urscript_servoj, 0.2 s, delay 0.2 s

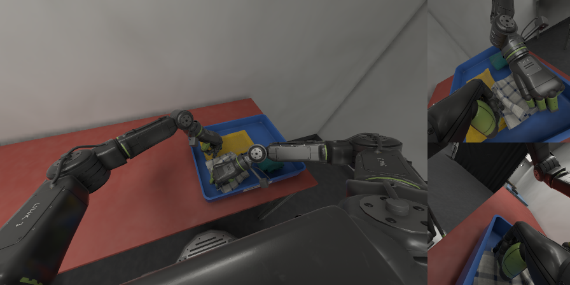R joints 50 60 -87 114 107 -32 -66, 316 -110 16, 0 26 -96, 0 96 26, 0, tips 21 44 81, 18 46 124, 6 44 74, -10 40 66, -22 39 60. L joints 69 5 -84 70 96 -59 -29, 430 -128 76, -20 3 -98, -1 100 3, 0, tips 21 -44 80, 17 -47 124, 6 -44 74, -10 -40 66, -23 -39 60. Torso joints 465. Base. Camera 96 -25 608, 59 -18 -78, -30 -96 0
servoj([0.8654, 1.0471, -1.5203, 1.9846, 1.8703, -0.5530, -1.1477]) # right
rq_move(255) # right
set_thumb([0.021, 0.044, 0.081]) # right
set_index([0.018, 0.046, 0.124]) # right
set_middle([0.006, 0.044, 0.074]) # right
set_ring([-0.010, 0.040, 0.066]) # right
set_little([-0.022, 0.039, 0.060]) # right
servoj([1.2125, 0.0921, -1.4736, 1.2284, 1.6752, -1.0380, -0.5092]) # left
rq_move(255) # left
set_thumb([0.021, -0.044, 0.080]) # left
set_index([0.017, -0.047, 0.124]) # left
set_middle([0.006, -0.044, 0.074]) # left
set_ring([-0.010, -0.040, 0.066]) # left
set_little([-0.023, -0.039, 0.060]) # left
set_torso([0.465])
set_base([0.000, 0.000, 0.0000])

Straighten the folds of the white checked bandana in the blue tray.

servoj([0.8632, 1.0459, -1.5202, 1.9807, 1.8716, -0.5537, -1.1524]) # right
set_thumb([0.022, 0.044, 0.080]) # right
set_index([0.016, 0.050, 0.125]) # right
servoj([1.1187, 0.1033, -1.5125, 1.2274, 1.6765, -0.9693, -0.5390]) # left
set_thumb([0.021, -0.044, 0.081]) # left
set_index([0.017, -0.048, 0.125]) # left
set_middle([0.006, -0.043, 0.074]) # left
set_little([-0.022, -0.039, 0.060]) # left
set_base([0.000, 0.000, -0.0001])
